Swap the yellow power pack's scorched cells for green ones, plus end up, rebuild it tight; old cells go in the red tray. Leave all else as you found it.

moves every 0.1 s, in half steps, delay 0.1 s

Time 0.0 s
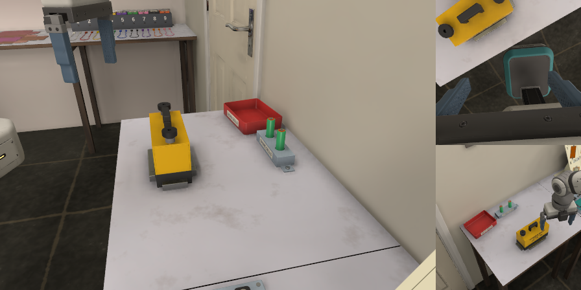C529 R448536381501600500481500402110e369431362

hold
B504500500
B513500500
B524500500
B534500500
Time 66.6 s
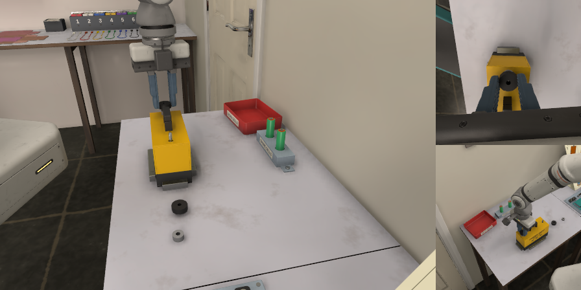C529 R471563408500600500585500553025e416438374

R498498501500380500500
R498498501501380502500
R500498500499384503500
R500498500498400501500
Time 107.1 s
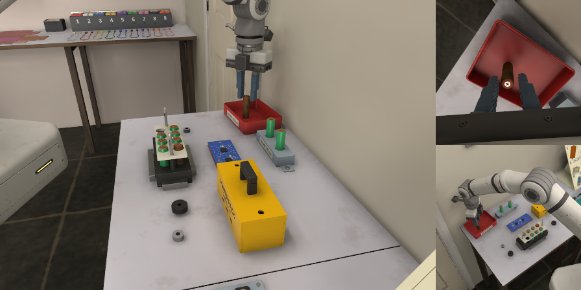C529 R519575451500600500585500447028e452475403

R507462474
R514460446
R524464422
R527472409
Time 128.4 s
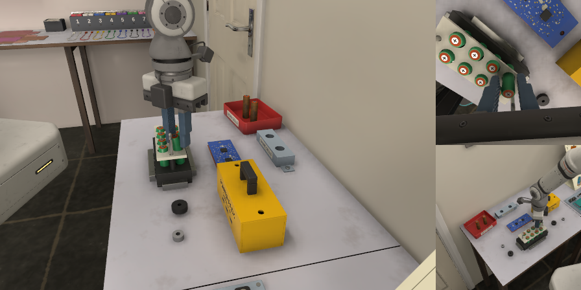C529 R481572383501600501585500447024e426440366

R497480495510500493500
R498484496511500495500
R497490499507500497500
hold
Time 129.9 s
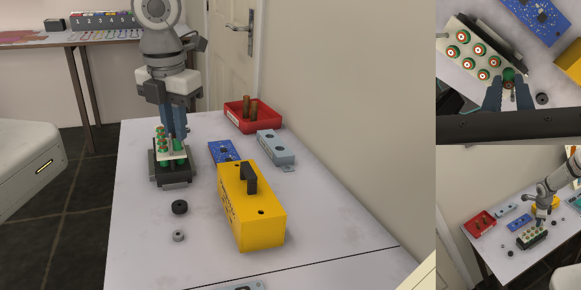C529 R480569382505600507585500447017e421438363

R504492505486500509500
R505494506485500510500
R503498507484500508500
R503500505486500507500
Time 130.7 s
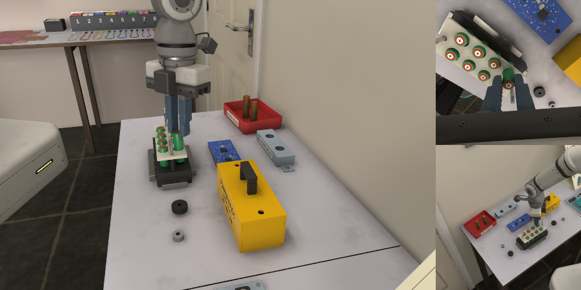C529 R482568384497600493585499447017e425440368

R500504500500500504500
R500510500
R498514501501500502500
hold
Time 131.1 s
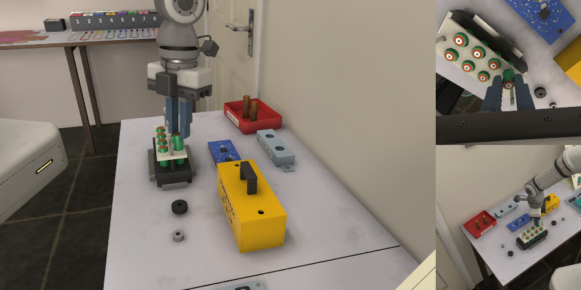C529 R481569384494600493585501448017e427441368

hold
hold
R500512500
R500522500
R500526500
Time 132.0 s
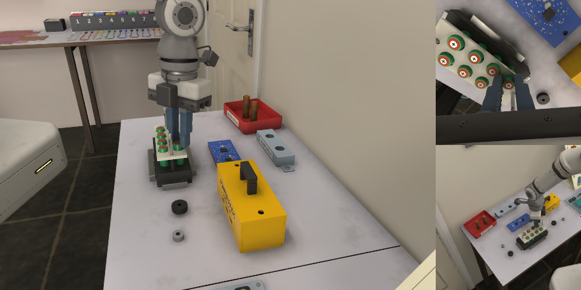C529 R481573384494600494585502448017e430442369

R500504500
R500500500499500498510
R500498500499500498505
hold
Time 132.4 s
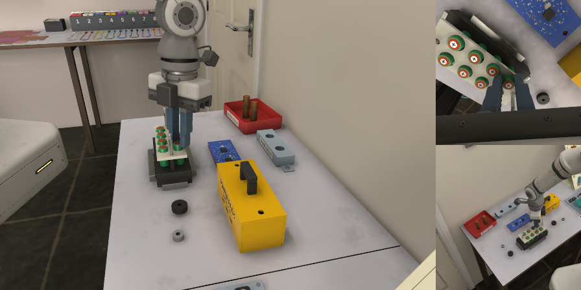C529 R481573384495600494585502448017e429442369

hold
R500500500
hold
hold
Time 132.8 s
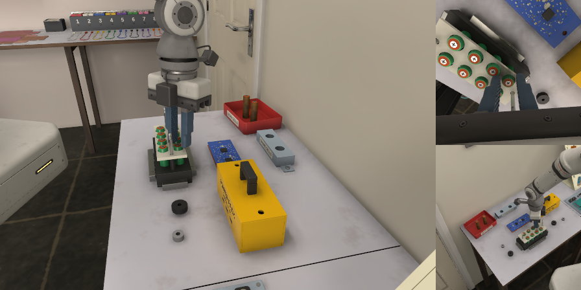C529 R481573384495600494585501448022e429442369

hold
hold
R500492500
R504484500499498498540
R522474509501480497540
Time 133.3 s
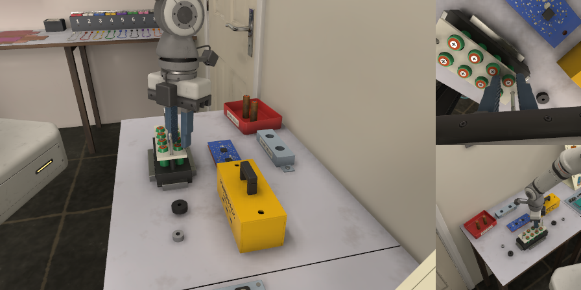C529 R481572384495600494585501448022e428442369

R545474520503456496540
R574488533505434497540
R588510540508424498532
R586532540509424500500
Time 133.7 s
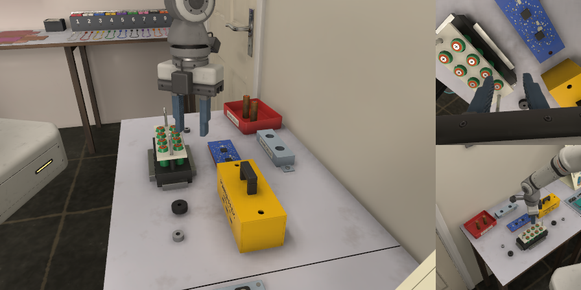C529 R492569388499600495598500479050e433445371

R569546533509432500500
R544546521506452499500
R522536509504474498500
R506518504502490499500
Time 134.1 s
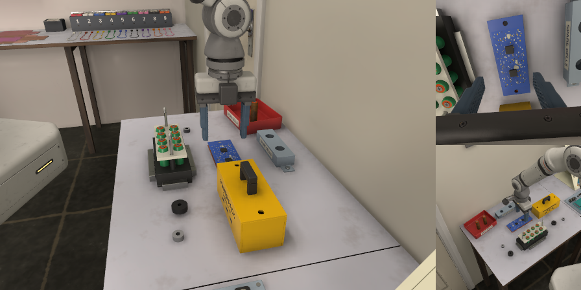C529 R505577394500600500598500520068e444452374

hold
R500500500
hold
R499504498
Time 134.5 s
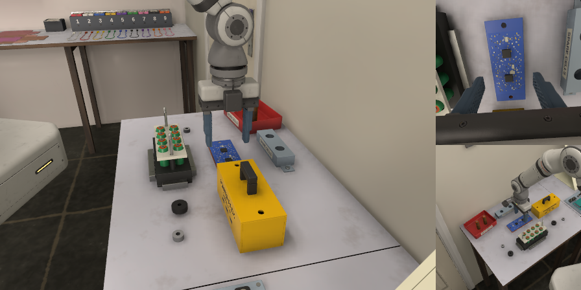C529 R505579394500600500597500522068e444453374

R500528500
R500554500
R500562500
R500548500
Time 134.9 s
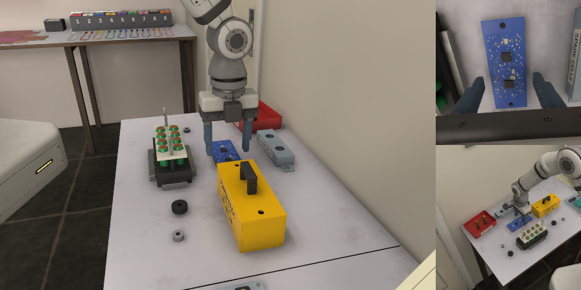C529 R505587394500600500597500522068e449457375

R499526498
hold
R500502500
R500502500500500500460
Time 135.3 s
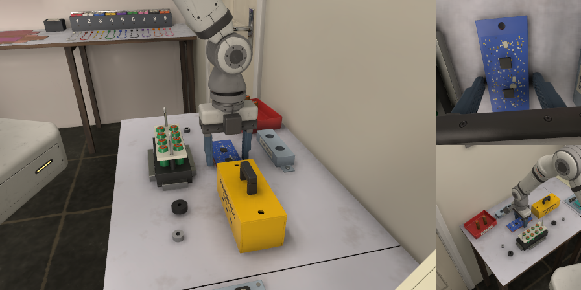C529 R505590394500600500597500522068e450459376

R500500500498500501460
R500500500498500501460
R500500500500500500460
R497502499500500500460
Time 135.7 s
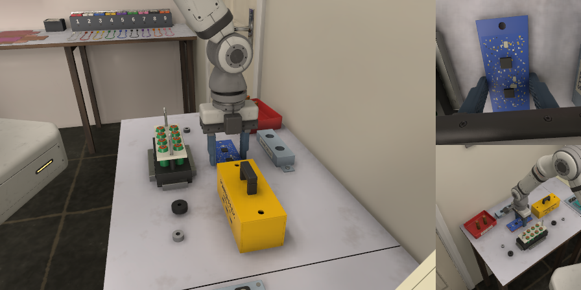C529 R505590394500600500597500522056e450459376

R498502501501500502490
R498502501501500502490
R500502500500500500490
hold
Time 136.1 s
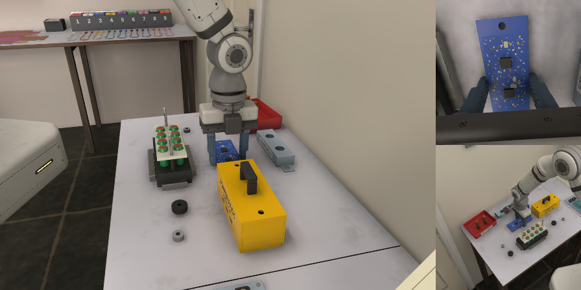C529 R505590394500600500597500522055e450459376

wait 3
R500490500
R497474499
R486446498
R471422496
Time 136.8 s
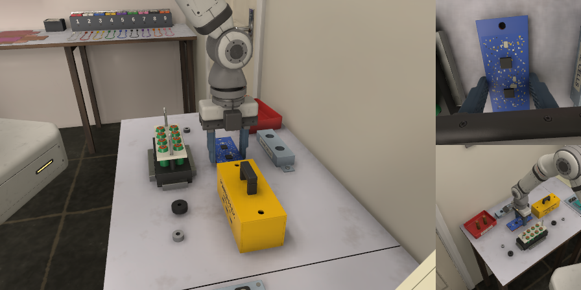C529 R504586394500600500597500522055e447456375

R453410494
R438410490
R426414489
R421420487
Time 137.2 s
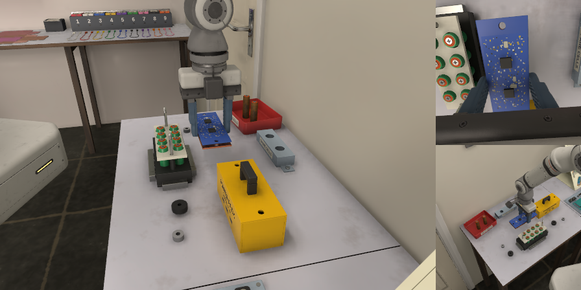C529 R493568392500600500597500522055e430443370

R413438486
R415458486
R438492490
R469516495
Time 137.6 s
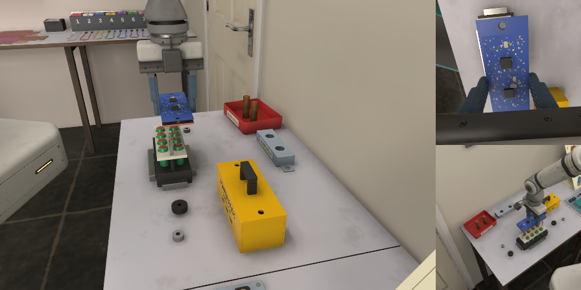C529 R476559390501600500597500522055e414435366

R491520500
hold
hold
hold
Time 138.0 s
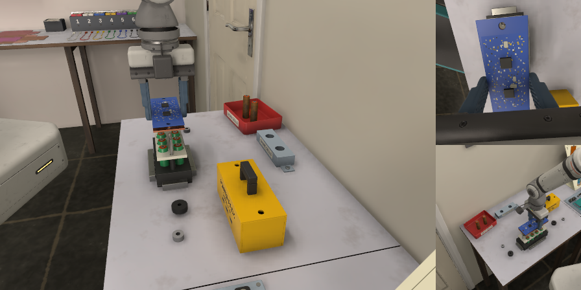C529 R475561390500600500597500522055e415436366

R502500499
hold
hold
R502500499
hold
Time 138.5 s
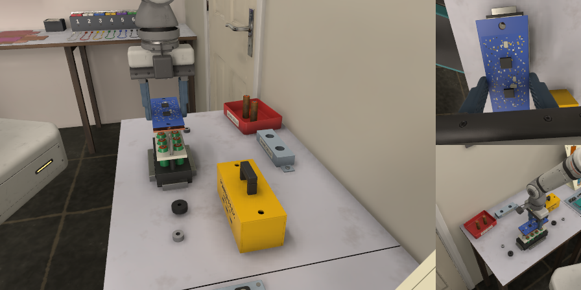C529 R475562389500600500597500522055e415436366

hold
hold
R499504503
R498510505500498500500
R498520505
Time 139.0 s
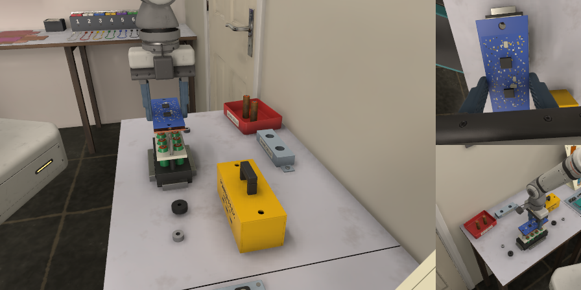C529 R475563390500600500597500523055e416436367

R499526503
R500518500
hold
hold
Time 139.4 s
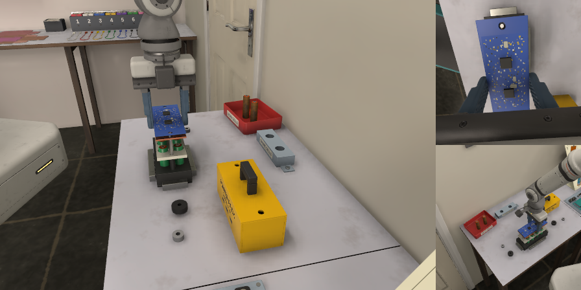C529 R475566390500600500597500523055e419437368

hold
hold
R499502498
R499506498
R500512500
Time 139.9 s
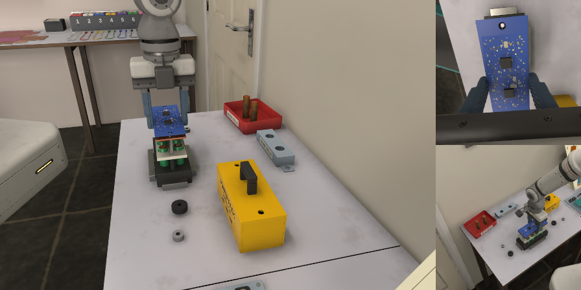C529 R475567390500600500597500523055e419437368

R500514500
R500514500
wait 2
R500508500500500500510
R500502500500500500509
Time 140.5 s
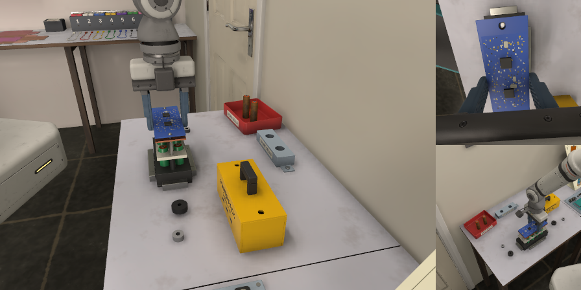C529 R475567390500600500597500523055e420438368

R499500498
hold
hold
hold
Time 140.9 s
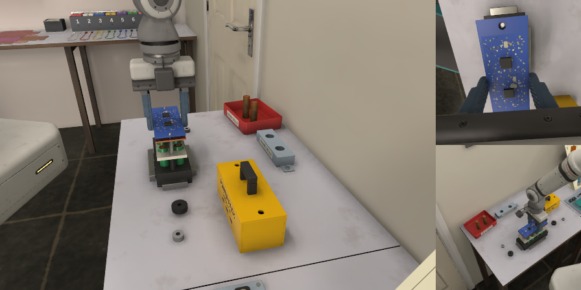C529 R475567390500600500597500523057e419438368

hold
hold
hold
R503500501
R503500501500500500460
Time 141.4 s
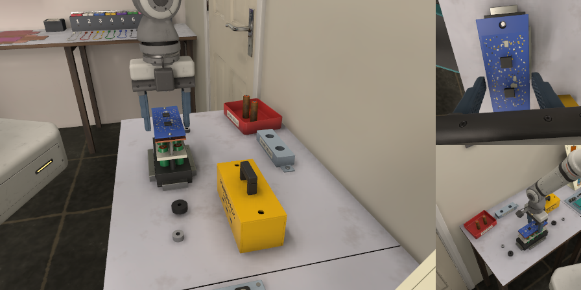C529 R475567390500600500597500523064e419438368

R500500500500500500460
R500500500500500500460
R500500500500500500460
R500498500500500500490
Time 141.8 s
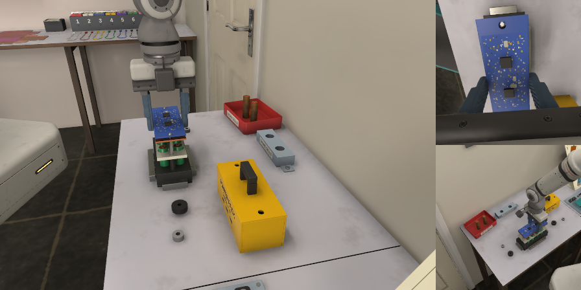C529 R476567390500600500597500523055e420438368

R500498500500502500490
R501498502500502500490
R501498502
hold
hold
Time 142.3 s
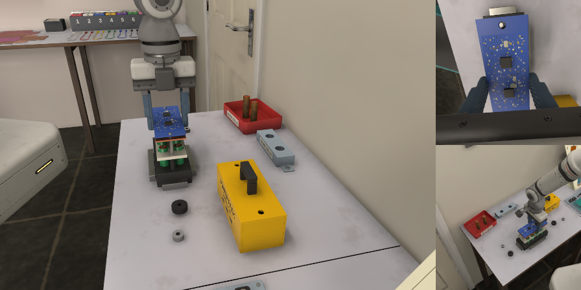C529 R476567390500600500597500523055e419438368

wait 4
R498498501
hold
hold
hold
R500502500
R500504500
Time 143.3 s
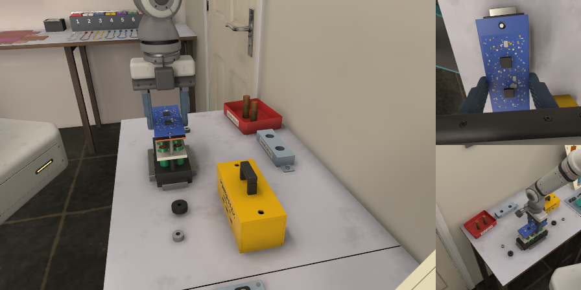C529 R475567390500600500597500522055e419438368

R500508500
R500510500
hold
R500502500
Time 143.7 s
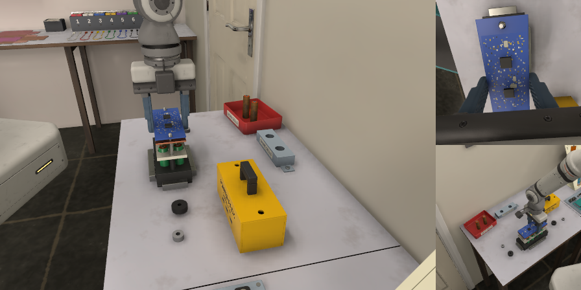C529 R475569390500600500597500522055e421438369

hold
hold
R500508500
R500516500
R500522500
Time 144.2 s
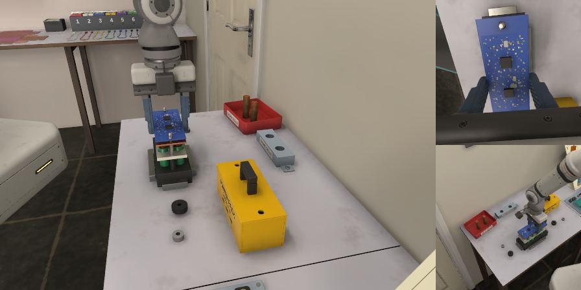C529 R475570390500600500597500522055e422439369

R500520500500500500510
R500512500500500500509
hold
hold
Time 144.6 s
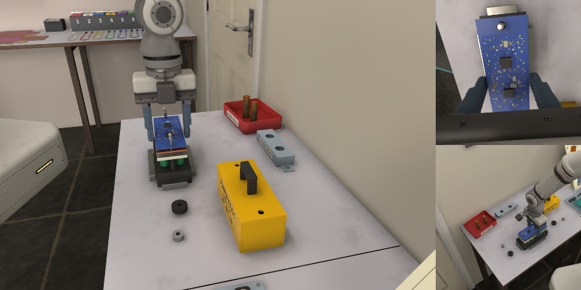C529 R476573390500600500597500522064e424440370

hold
hold
R500482500
R503464496500500500468
R517446481
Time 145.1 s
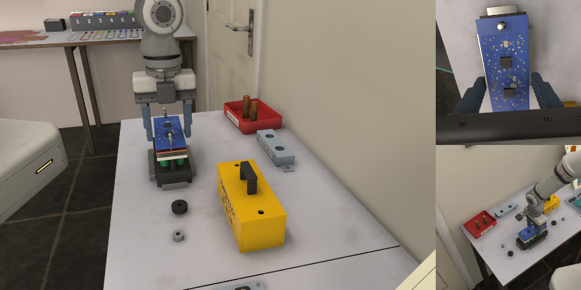C529 R476571390500600500597500522060e422439369

R534442461
R555450440
R567464427
R574478419
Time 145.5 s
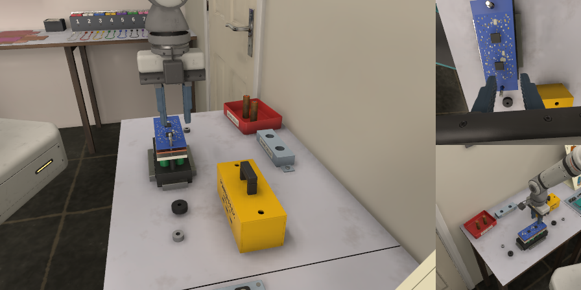C529 R484560381500600500597500522032e420437363

R578486418500500500500
R577492416
R577496416
R574504419
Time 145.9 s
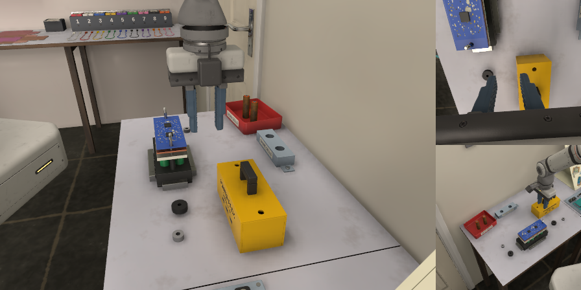C529 R499558364500600500597500522032e429441357

R571512426
R551518444
R533518466
R514512487
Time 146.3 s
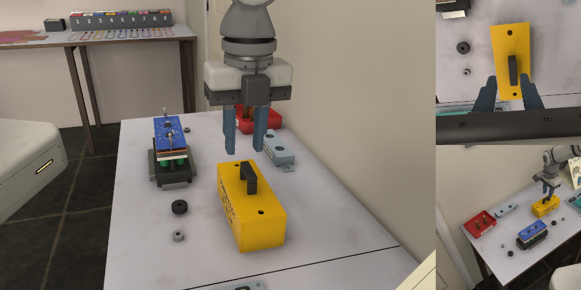C529 R512560351499600500597501522032e438446352

hold
hold
hold
hold
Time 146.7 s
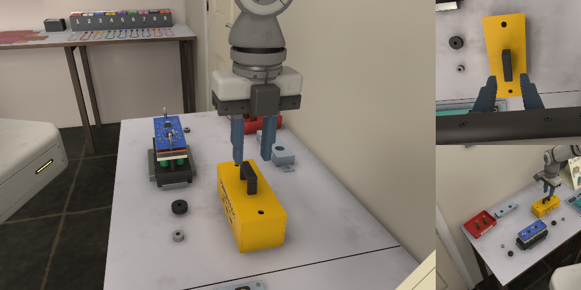C529 R513561350500600500597500522032e439447352

hold
R499518498
R499538498
R499548498
R499544498
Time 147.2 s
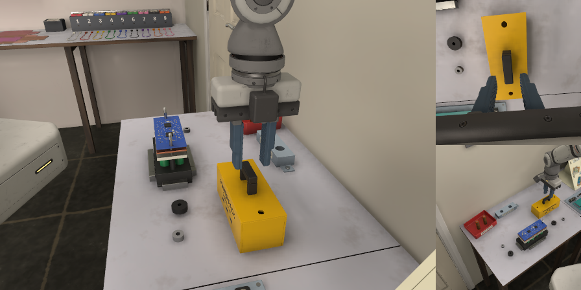C529 R513566350500600500597500522032e442449352

R497526499
R500510500
hold
R500500500500500500468
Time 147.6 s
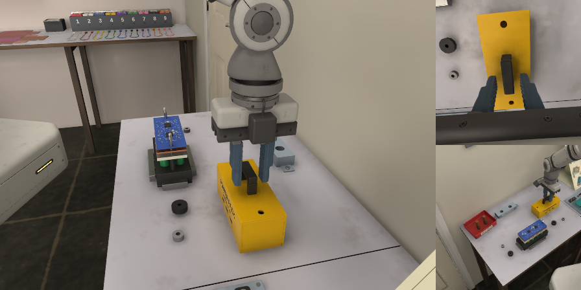C529 R513571350500600500597500522032e444450352

hold
hold
hold
hold
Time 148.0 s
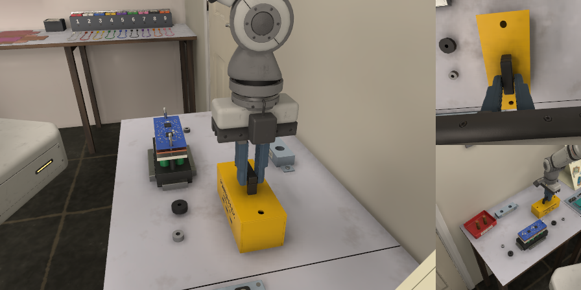C529 R513571350500600500597500522014e444450352

hold
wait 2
R500488500
R498472501
R495444507
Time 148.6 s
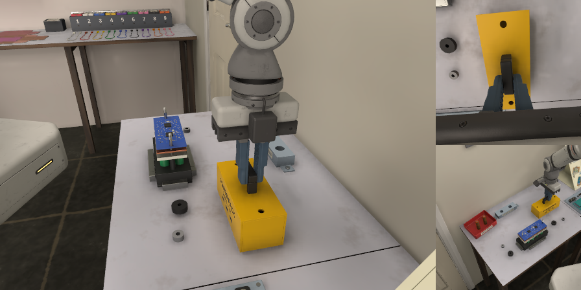C529 R513569350500600500597500522014e443449352

R485422516
R471412532
R456416548
R444428563
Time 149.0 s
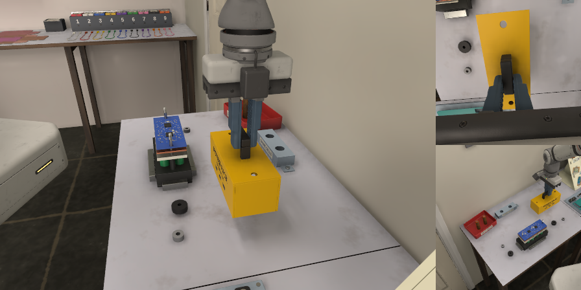C529 R508553355500600500597500522014e431442354

R437440568
R433454573
R430462576
R427472580
